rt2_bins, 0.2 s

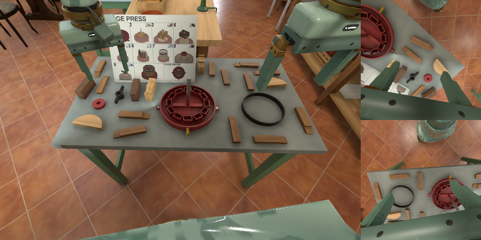R 329 -250 384, 0 0 -100, 0 100 0, 110. L 500 132 315, 2 4 -100, -31 95 4, 82. Base. Camera 122 -10 591, 57 -8 -82, -13 -99 0

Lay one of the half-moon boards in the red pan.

0 128 128 128 128 128 128 0 137 151 94 132 125 159 65 128 128 128
